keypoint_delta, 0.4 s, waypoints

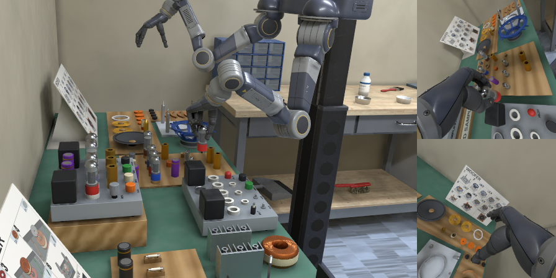R -232 220 1857, 0 100 0, -97 0 -25, 96, tips 15 -12 123, 21 106 124, 4 106 125, -13 107 122, -28 104 102. L 7 413 1245, -1 100 0, 66 0 -75, 22, tips 15 -29 124, 24 -66 125, 6 -66 125, -10 -43 56, -22 -42 51. Base. Camera 595, 2 33 95, 100 -6 0

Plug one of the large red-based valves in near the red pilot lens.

R500500500t500500500 L535531465490500509514500491t503467486i498515495m499518492r500501500l501500500 B500500500
